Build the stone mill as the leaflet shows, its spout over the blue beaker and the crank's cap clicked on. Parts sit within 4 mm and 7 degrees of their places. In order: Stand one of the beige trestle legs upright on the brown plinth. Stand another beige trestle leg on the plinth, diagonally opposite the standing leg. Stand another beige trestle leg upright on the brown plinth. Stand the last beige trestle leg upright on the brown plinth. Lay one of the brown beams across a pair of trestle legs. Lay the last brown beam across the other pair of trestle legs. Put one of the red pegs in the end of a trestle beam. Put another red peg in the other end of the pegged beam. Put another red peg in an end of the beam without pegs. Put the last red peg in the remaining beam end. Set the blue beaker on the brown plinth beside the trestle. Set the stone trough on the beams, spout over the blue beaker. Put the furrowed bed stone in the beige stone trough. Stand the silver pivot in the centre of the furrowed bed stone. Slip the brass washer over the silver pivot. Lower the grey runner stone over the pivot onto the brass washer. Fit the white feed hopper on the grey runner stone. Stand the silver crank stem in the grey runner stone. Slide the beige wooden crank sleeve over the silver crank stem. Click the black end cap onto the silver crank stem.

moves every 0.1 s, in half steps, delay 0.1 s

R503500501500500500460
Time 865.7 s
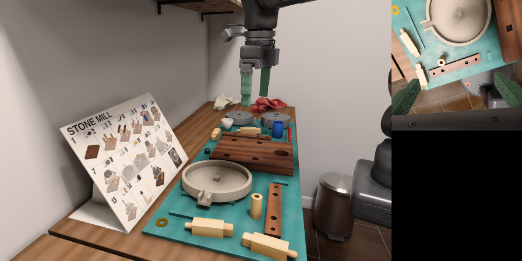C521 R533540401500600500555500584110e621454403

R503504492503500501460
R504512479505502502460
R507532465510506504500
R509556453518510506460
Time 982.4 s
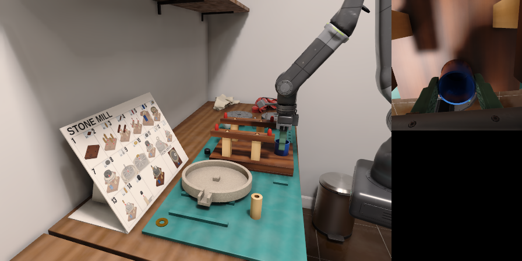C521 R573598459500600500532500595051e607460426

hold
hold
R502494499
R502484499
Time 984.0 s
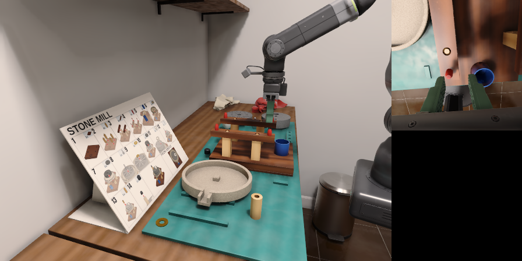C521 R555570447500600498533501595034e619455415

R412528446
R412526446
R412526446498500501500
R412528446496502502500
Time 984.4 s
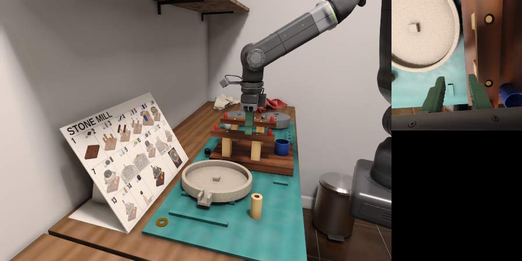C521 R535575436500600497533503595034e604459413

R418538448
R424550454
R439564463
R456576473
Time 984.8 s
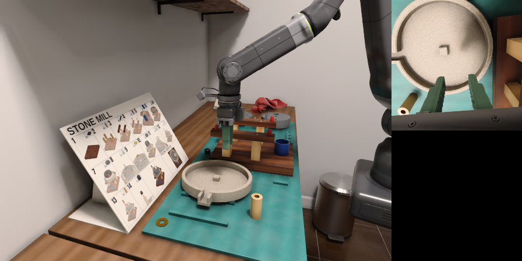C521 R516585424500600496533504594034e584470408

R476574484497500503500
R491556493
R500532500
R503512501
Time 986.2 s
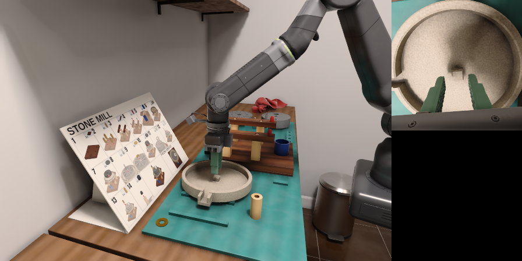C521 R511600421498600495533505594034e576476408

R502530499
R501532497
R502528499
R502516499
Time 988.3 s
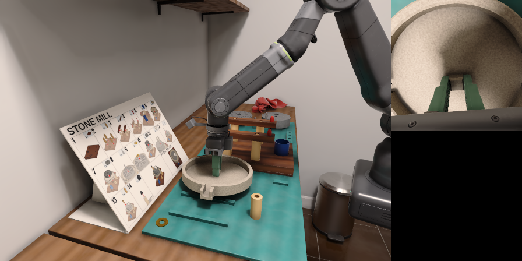C521 R511601420499600495527505596020e574477408

R501382502501470502500
R500384500501466502500
R500394500501464502500
R501398502501464502500
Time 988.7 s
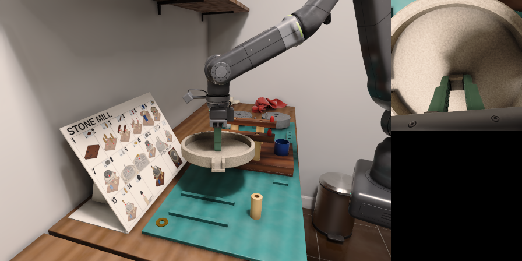C521 R511579420501600496503504600020e585469407

R501400502501464502500
R502404504501464502500
R505408507501464502500
R513416521501464502500
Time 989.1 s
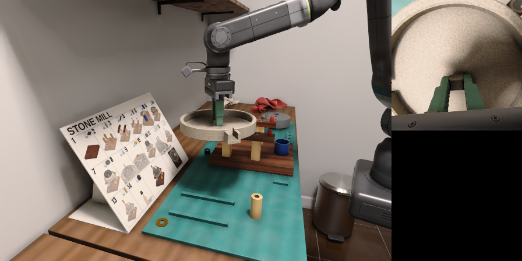C521 R511558421501600497471503596020e595463408

R524426536501464502500
R535452553501466502500
R539476562501466502500
R543498567501466502500
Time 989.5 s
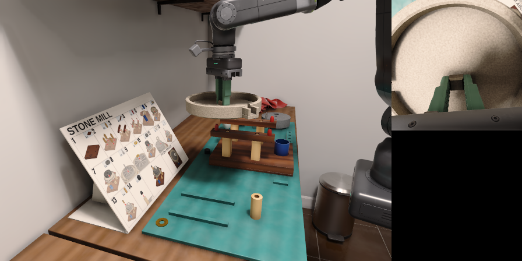C521 R516549430501600498448502585020e601461410

R544508568501466502500
R546514570502464499500
R546514570502464499500
R547516571503466501500
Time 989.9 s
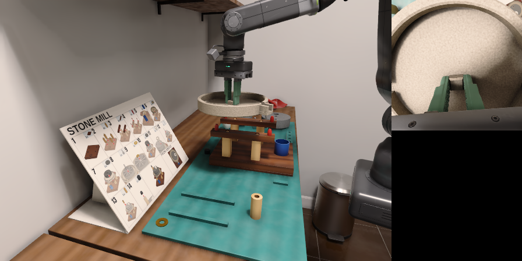C521 R525553444501600499426501567020e605459414

R549518575501466502500
R550522579500466500500
R549528577502468499500
R541532563502476499500
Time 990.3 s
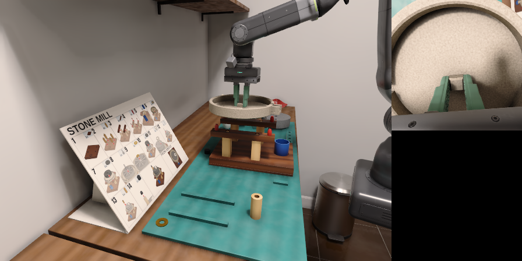C521 R536561463500600500409500542020e607459421

R532534545502482499500
R519528525500488500500
R509520511500494500500
R504506500
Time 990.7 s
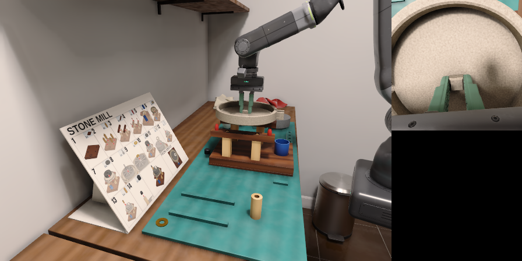C521 R541569470499600500405500532020e605460425

R504494498
R501486497500500500500
R500488500
hold
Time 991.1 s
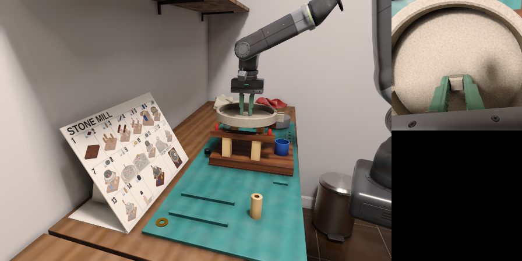C521 R541570470500600500405500532020e605461425

R502494499
R503496501
R503500501
R502502499
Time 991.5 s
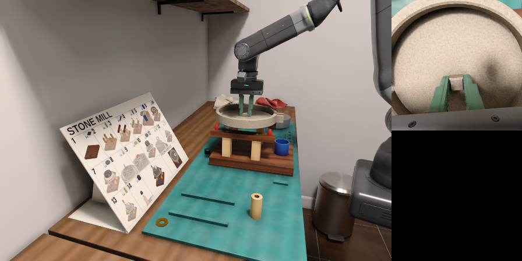C521 R541572471500600500405500532020e604461426

R501506497
R502508499
R504512498
R504510498
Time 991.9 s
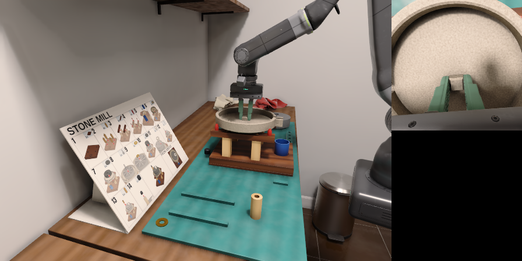C521 R541576471500600500405500532020e602462426

R504502498
hold
hold
R502502499502500499510
hold
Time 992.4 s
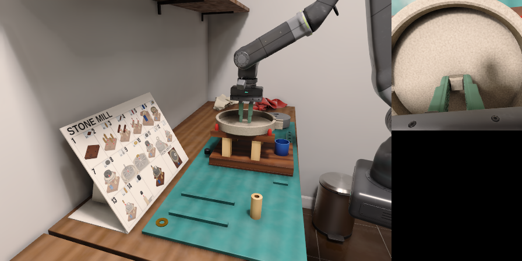C521 R541577470500600500405500532020e601462427

hold
hold
R502494499
R504482498
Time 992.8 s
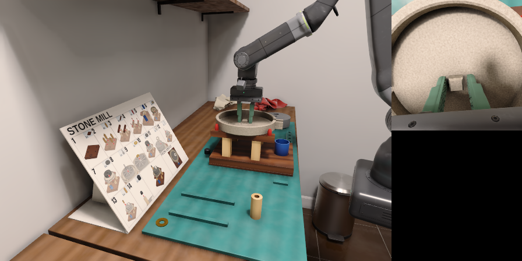C521 R541578470500600501405500532030e600463427

R504470498
R502458499
R502448516498506501500
R506440545499518503500
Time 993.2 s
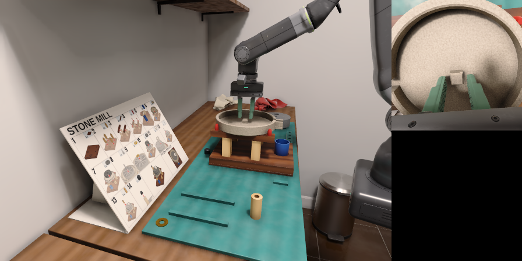C521 R541572470500600501405500532030e603461426

R510456572497528503540
R511486589498534505540
R510510596498538505540
R510516591498538505540
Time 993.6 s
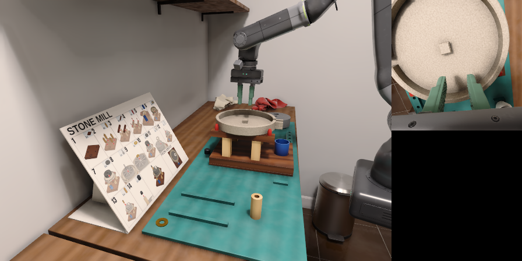C521 R542564484497600499413498549030e605462431

R509518585498538505526
R510518580498538505500
R509518579498538505500
R508516577498538505500
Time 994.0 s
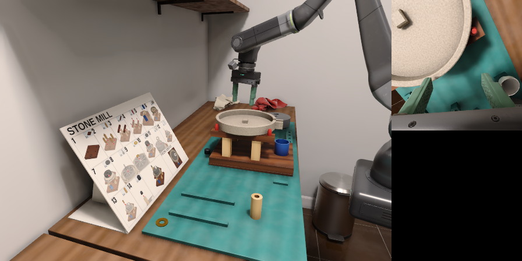C521 R544568504493600498431497572072e601466442

R507516575500538504500
R507516575500538504500
R507516575498538505500
R509516574498538505500
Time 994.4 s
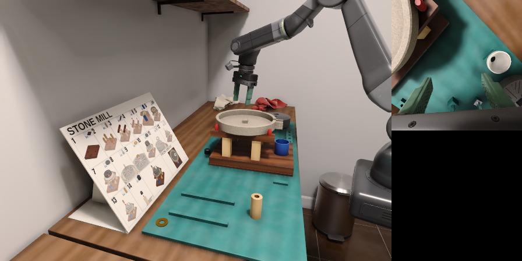C521 R545572521490599499455496589072e599472453

R509516574499538507500
R508516577499538507500
R507516579500538504500
R508518581500538504500
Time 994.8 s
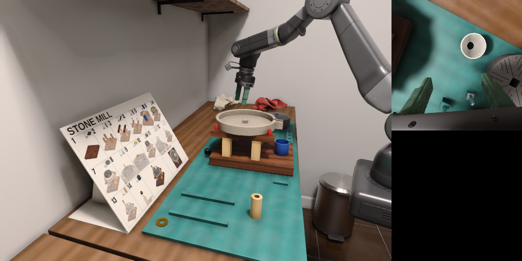C521 R547576540485599501486497599072e597482466

R508526581498538505500
R509540579498538505500
R507558569498536505500
R505574554500534506500
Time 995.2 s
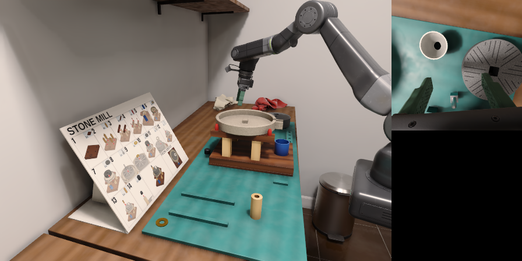C521 R548584558482598504514499599072e595494478

R503574533500526504500
R502558514501516502500
R501534502501510502500
R501512497
